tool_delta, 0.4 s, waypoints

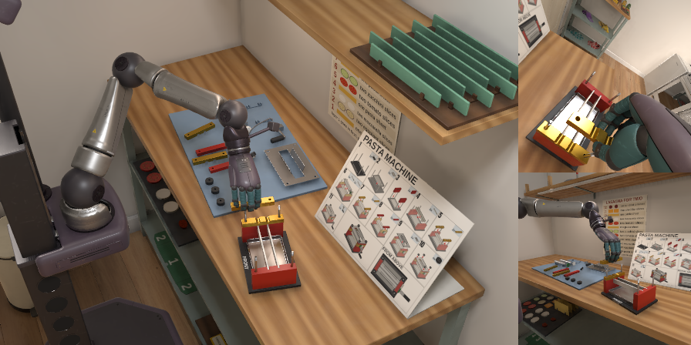R -31 1122 1189, 2 100 0, 25 0 -97, 15, tips 16 32 124, 21 62 125, 4 62 125, -13 61 121, -28 59 110. Base. Camera 1290, -1 65 76, 100 1 0

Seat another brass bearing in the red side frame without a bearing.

R511620502499501501485t499512496i500493498m500495498r500499500l500501500
